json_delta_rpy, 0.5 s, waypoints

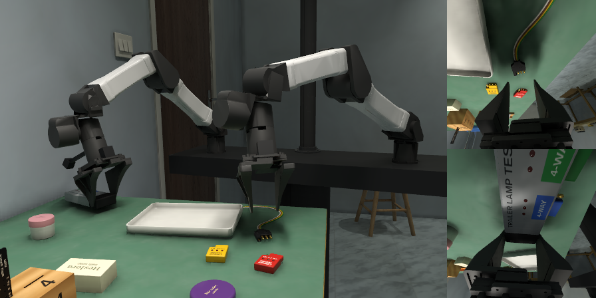R 525 -389 29, 6 39 -92, -98 19 1, 60. L 530 50 62, 33 21 -92, -49 87 2, 49. Camera 1193 294 293, -88 -44 -16, -44 90 -3

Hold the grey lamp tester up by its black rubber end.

{"right": {"position": {"x": -3.8, "y": -2.7, "z": -11.1}, "rotation": {"roll": -0.2, "pitch": 0.2, "yaw": 2.9}, "grip": 0.73}, "left": {"position": {"x": -0.1, "y": 0.3, "z": -0.1}, "rotation": {"roll": 0.0, "pitch": 0.1, "yaw": 0.1}, "grip": 0.66}}
